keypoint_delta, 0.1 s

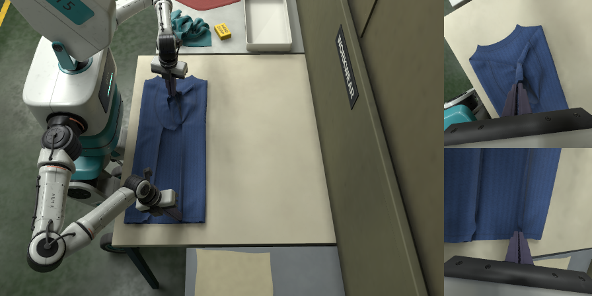R -155 1280 501, 38 93 0, 93 -38 0, 2. L -202 1213 1005, -4 100 0, 97 4 -25, 4. Base. Camera 1310, 0 85 52, 100 0 0

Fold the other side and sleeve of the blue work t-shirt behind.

R500500500496502500504498500 L510487501509500502499500498 B500500500
